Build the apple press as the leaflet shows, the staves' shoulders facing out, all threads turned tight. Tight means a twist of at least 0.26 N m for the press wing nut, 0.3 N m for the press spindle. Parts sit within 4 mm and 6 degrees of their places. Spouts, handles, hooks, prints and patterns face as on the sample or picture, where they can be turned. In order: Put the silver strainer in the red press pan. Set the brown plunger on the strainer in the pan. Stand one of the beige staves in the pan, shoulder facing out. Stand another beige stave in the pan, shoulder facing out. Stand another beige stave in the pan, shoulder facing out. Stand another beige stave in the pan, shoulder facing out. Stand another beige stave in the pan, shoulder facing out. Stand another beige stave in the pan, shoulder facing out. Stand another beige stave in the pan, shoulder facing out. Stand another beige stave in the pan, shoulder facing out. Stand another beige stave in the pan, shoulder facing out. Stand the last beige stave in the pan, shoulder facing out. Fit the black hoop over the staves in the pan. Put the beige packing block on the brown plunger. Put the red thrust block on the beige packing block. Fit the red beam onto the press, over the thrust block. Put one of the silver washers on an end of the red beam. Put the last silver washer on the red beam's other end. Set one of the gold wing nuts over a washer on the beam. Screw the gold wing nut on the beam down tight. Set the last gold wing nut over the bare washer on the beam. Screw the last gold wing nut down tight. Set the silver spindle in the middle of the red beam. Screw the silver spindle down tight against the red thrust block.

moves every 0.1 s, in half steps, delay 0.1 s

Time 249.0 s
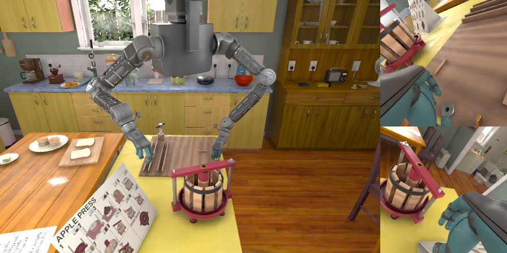C526 R449643466500600500575500434036t515522624i524572626m506572625r490540566e378591553 L539703559500600500552500585026t516481606i516424607m506457574r490460566e612585594

L500514500
hold
hold
hold
hold
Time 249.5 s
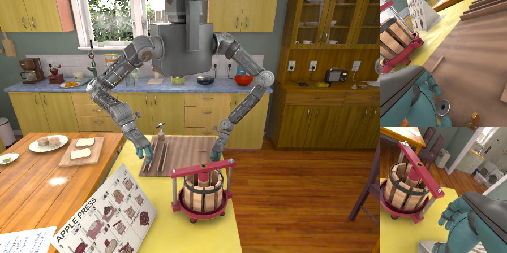C526 R449643466500600500575500434036t515522624i524572626m506572625r490540566e378591553 L539705559500600500552500585026t516481606i516424607m506457574r490460566e610588594

L502506501
L502512499
L500510500
hold
hold
